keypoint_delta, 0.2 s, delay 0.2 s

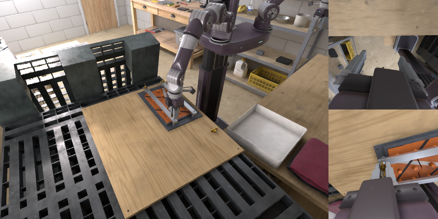R 43 680 750, 0 100 -1, -45 0 89, 17. L 1022 465 1382, 0 100 0, -87 0 -50, 94. Base. Camera 1672, -1 65 76, 100 1 0

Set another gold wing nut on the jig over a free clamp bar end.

R500509501491501515512501487 L500500500500500500500500500 B500500500
